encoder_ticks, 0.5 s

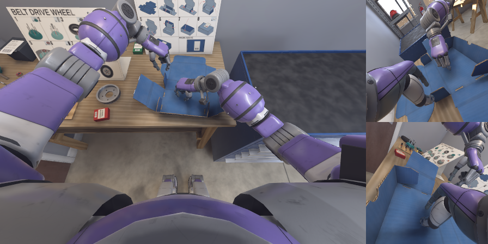R joints 39 25 -45 95 52 -53 -22, 450 6 26, 9 15 -98, 48 86 18, 12, tips 15 27 124, 15 65 125, 6 43 74, -10 40 66. L joints 74 18 -50 44 88 -83 -79, 559 99 108, -1 -1 -100, 7 100 -1, 14, tips 15 -27 124, 16 -68 125, 6 -44 75, -10 -40 66. Torso joints 523. Base. Head 0 66. Camera 83 0 536, 41 0 -91, 0 -100 0
2488,2327,1536,3123,2644,1448,1793,12,15,27,124,15,65,125,6,43,74,-10,40,66,2896,2249,1478,2547,3044,1104,1147,14,15,-27,124,16,-68,125,6,-44,75,-10,-40,66,523,0,0,2048,2047,2797

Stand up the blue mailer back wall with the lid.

2479,2312,1526,3070,2650,1487,1757,1,15,36,122,17,56,123,6,43,71,-10,40,63,2910,2231,1475,2500,3039,1105,1122,3,15,-35,123,16,-58,124,6,-44,72,-10,-40,65,523,0,0,2048,2047,2796
